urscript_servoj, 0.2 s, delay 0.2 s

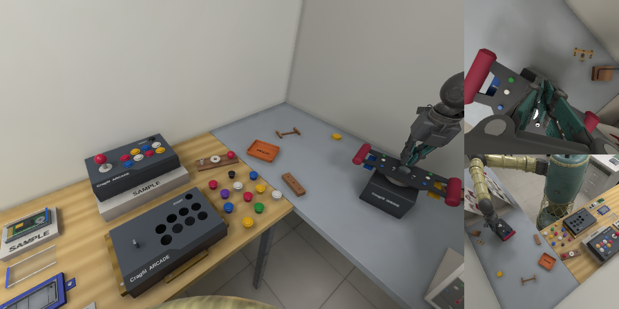R joints 115 55 70 102 98 83 -128, 767 -325 154, 13 -1 -99, -12 -99 0, 6. Torso joints 518. Base. Camera 130 28 575, 71 26 -65, 34 -94 0
servoj([2.0123, 0.9660, 1.2151, 1.7843, 1.7148, 1.4506, -2.2393])
rq_move(241)
set_torso([0.518])
set_base([0.000, 0.000, 0.0000])

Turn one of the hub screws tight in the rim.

servoj([2.0478, 0.9438, 1.1649, 1.7746, 1.7151, 1.5140, -1.4402])
rq_move(246)
